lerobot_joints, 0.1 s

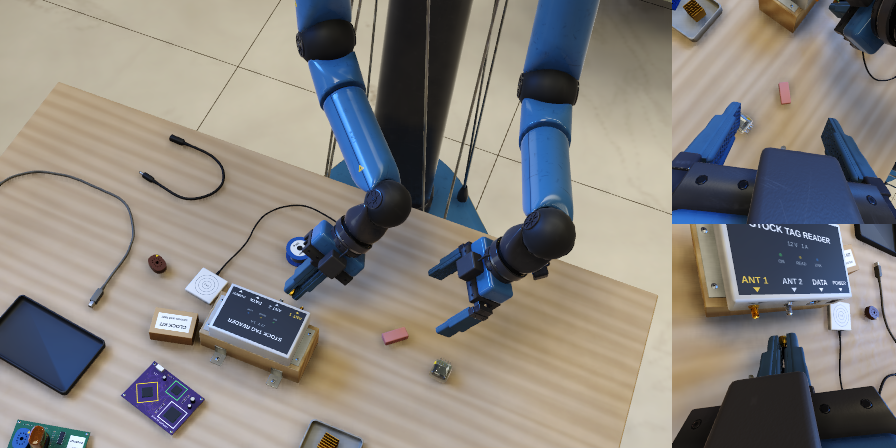R joints -30 13 73 -44 -85 36, 542 -125 51, 39 -57 -73, -17 -82 55, 8. L joints 3 15 89 34 -94 -73, 557 116 125, 15 -56 -82, -97 -25 -1, 94. Torso joints 749. Base. Camera 1398 35 1495, -57 -7 -82, -19 98 5
{"right_j1.pos": -30.1, "right_j2.pos": 13.3, "right_j3.pos": 73.4, "right_j4.pos": -43.5, "right_j5.pos": -84.6, "right_j6.pos": 36.2, "right_grip.pos": 8, "left_j1.pos": 3.1, "left_j2.pos": 14.5, "left_j3.pos": 88.8, "left_j4.pos": 34.4, "left_j5.pos": -94.1, "left_j6.pos": -73.2, "left_grip.pos": 100, "t1.pos": 749.0, "forward.pos": 0.0, "left.pos": 0.0, "turn_left.pos": 0.0}

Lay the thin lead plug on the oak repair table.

{"right_j1.pos": -27.7, "right_j2.pos": 13.0, "right_j3.pos": 76.6, "right_j4.pos": -36.3, "right_j5.pos": -85.3, "right_j6.pos": 36.3, "right_grip.pos": 6, "left_j1.pos": 3.1, "left_j2.pos": 14.5, "left_j3.pos": 88.8, "left_j4.pos": 34.4, "left_j5.pos": -94.1, "left_j6.pos": -73.2, "left_grip.pos": 100, "t1.pos": 749.0, "forward.pos": -0.1, "left.pos": -0.1, "turn_left.pos": 0.0}
